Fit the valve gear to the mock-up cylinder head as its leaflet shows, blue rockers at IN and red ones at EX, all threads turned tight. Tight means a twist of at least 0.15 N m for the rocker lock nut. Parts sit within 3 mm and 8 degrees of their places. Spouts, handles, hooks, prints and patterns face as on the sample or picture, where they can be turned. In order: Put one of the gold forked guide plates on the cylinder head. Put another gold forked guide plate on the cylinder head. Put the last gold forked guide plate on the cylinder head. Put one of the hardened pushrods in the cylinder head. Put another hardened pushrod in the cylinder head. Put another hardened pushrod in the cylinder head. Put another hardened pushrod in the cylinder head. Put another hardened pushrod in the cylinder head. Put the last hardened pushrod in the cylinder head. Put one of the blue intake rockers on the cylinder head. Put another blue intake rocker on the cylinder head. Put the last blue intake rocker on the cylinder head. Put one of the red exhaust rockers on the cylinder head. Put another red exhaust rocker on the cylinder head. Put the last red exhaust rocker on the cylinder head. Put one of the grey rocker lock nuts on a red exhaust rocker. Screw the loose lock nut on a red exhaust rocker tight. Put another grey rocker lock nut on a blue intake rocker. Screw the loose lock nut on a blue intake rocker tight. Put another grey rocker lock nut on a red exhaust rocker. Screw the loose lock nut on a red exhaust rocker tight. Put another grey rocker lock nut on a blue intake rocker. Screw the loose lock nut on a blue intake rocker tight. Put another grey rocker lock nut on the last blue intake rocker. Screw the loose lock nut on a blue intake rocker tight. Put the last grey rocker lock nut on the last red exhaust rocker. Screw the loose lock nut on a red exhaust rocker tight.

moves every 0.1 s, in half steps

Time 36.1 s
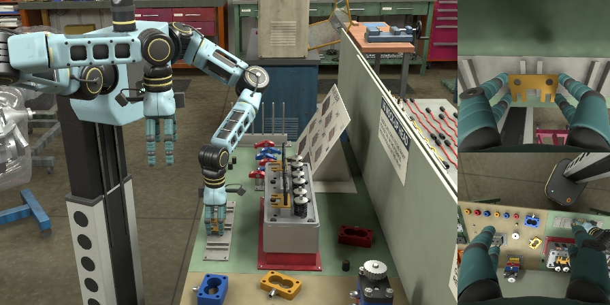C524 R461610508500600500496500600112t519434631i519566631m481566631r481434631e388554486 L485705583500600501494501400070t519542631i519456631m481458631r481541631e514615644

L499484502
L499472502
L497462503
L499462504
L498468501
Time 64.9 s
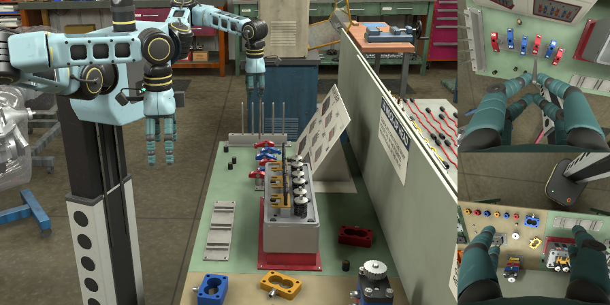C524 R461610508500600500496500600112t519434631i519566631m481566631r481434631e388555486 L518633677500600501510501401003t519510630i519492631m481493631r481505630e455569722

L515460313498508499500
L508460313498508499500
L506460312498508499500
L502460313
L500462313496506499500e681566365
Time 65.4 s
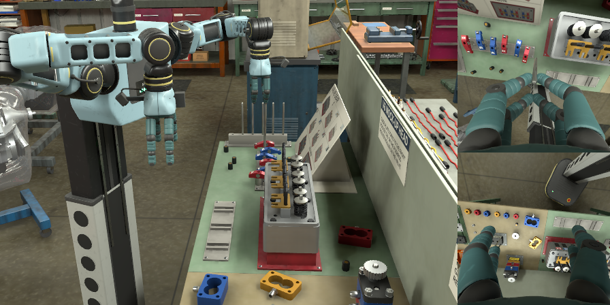C524 R461610508500600500496500600112t519434631i519566631m481566631r481434631e388555486 L520626640500600501505501400003t519510630i519492631m481493631r481505630e492581713

L496466312498506499500e663550339
L494476311498508499500e637522327
L493486308498508499500e611490324
L494492311498508499500e585474323
L496494312498508499500e562456322
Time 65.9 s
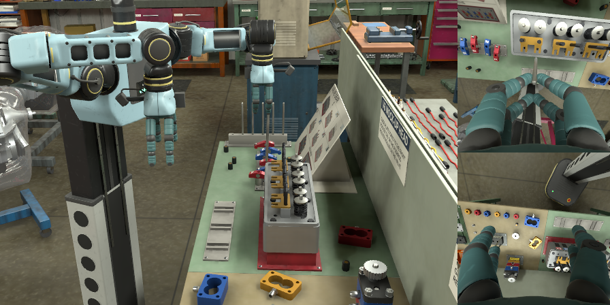C524 R461610508500600500496500600112t519434631i519566631m481566631r481434631e388555486 L520622602499600501501501400003t519510630i519492631m481493631r481505630e519586679

L498498312e537460321
L502498313499506498500
L505500316497506497500
L510500322497508497500
L510502343
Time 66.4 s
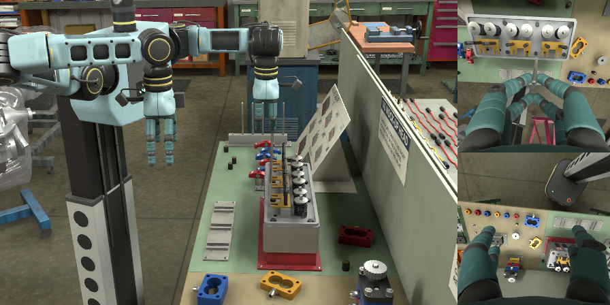C524 R461610508500600500496500600112t519434631i519566631m481566631r481434631e388555486 L521622565499600502496502400003t519510630i519492631m481493631r481505630e523580643

L511502368497506497500
L510500407
L508500442
L508500473496502499500
hold
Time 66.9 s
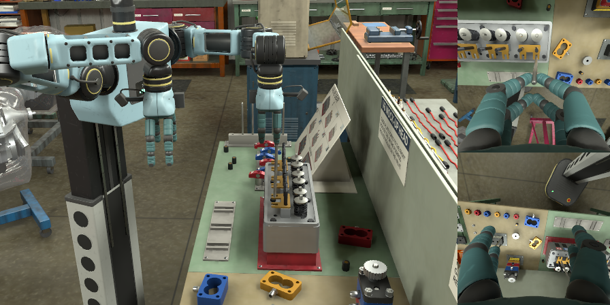C524 R461610508500600500496500600112t519434631i519566631m481566631r481434631e388555486 L522622549500600501494501400003t519510630i519492631m481493631r481505630e517578624

hold
hold
L499498502
hold
L499500504
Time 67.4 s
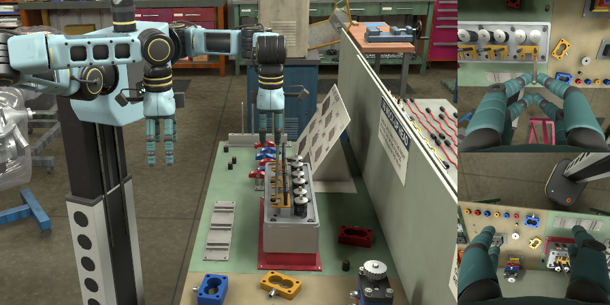C524 R461610508500600500496500600112t519434631i519566631m481566631r481434631e388555486 L522622548500600501494501400003t519510630i519492631m481493631r481505630e516578624

L498506506
L500516506
L498528506
L498540506
L498552506
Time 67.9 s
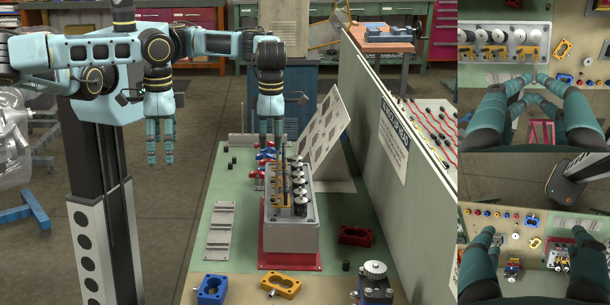C524 R461610508500600500496500600112t519434631i519566631m481566631r481434631e388555486 L523627549500600501493500400003t519510630i519492631m481493631r481505630e517580625

L499562504
L499570504
L498582501
L494596498
L495608496
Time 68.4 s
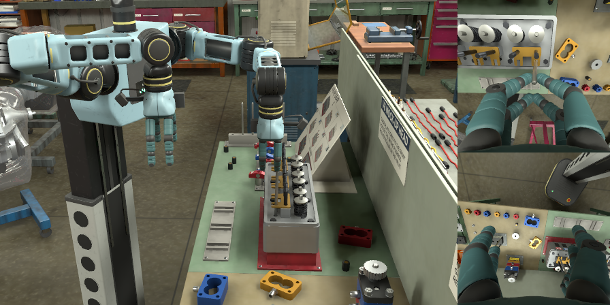C524 R461610508500600500496500600112t519434631i519566631m481566631r481434631e388555486 L522643548500600501494501400003t519510630i519492631m481493631r481505630e517587625

L495612496
L496608499
L496596501
L497574503
L497548503
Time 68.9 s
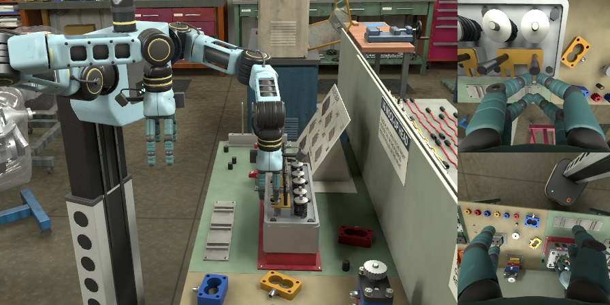C524 R461610508500600500496500600112t519434631i519566631m481566631r481434631e388555486 L522663548500600501494501400003t519510630i519492631m481493631r481505630e514596623

L499526504
hold
L499502502
hold
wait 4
L498498506
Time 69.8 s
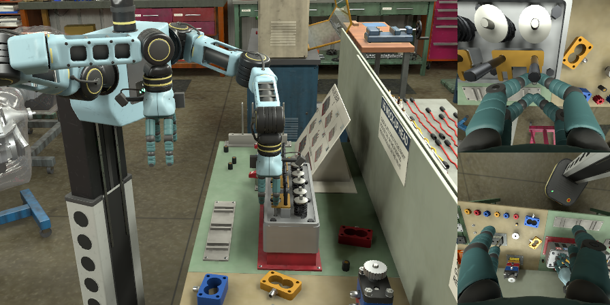C524 R461610508500600500496500600112t519434631i519566631m481566631r481434631e388555486 L522665548500600501493501400003t519510630i519492631m481493631r481505630e514597623

hold
L498498506
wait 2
Lt500494498i500511495m500509496r500491496
Lt500498500i500504499m500503499r500497499
Lt500501500i500499500m500499500r500501500
